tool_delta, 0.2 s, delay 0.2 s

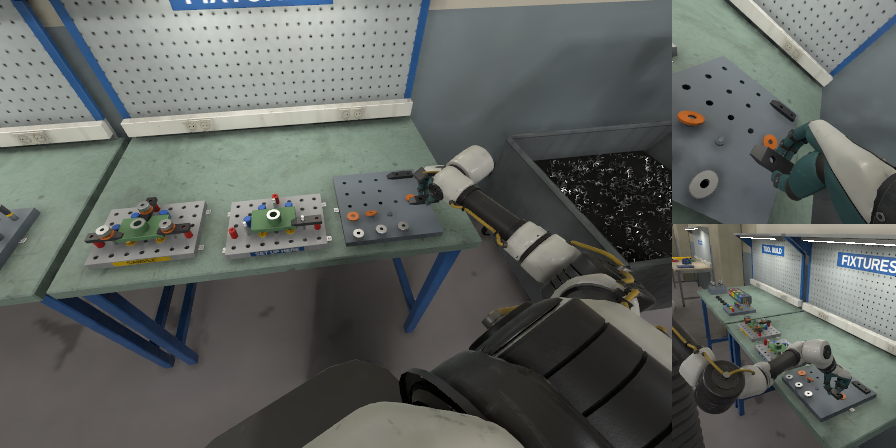R 263 589 592, 1 100 0, -13 0 99, 21, tips 15 30 124, 24 66 125, 6 66 125, -10 42 56, -22 42 51. Base. Head -30 50. Camera 1535, 0 77 64, 100 0 0

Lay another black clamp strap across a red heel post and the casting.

R500500460500500500485t501519494i499491498m499490496r500500500l501499500
